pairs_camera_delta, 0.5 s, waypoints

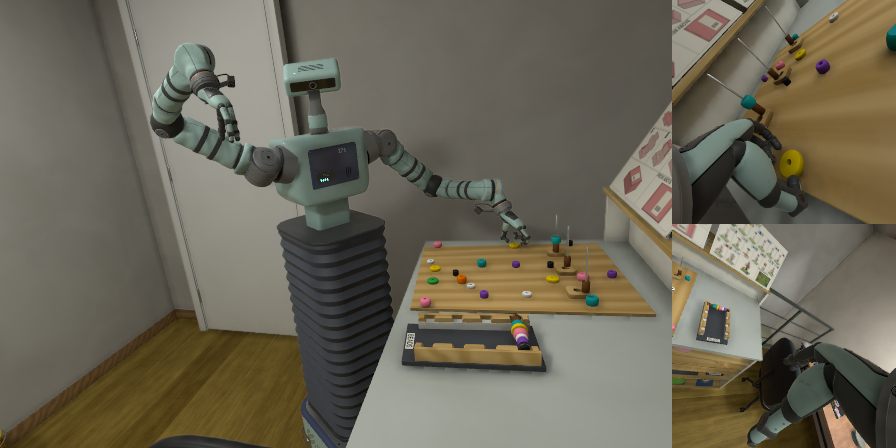R -244 -197 943, 13 95 29, 51 18 -84, 81, tips 13 -10 103, 18 89 104, 3 90 105. L 606 70 1410, 12 95 29, -59 -16 79, 26, tips 13 -13 91, 13 -66 91, 5 -37 62. Base. Camera 565, -13 -95 -29

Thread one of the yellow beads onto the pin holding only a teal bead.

R: rotation rx=+0.0 ry=+0.0 rz=+0.0 | L: position x=+1 y=+9 z=+2 rotation rx=+0.0 ry=+0.0 rz=+0.0 grip=-7 thumb thumb_x=+0 thumb_y=-3 thumb_z=+0 index index_x=+0 index_y=+5 index_z=+0 middle middle_x=+0 middle_y=+0 middle_z=-1 | base forward=+0 left=+0 turn_left=+0.0
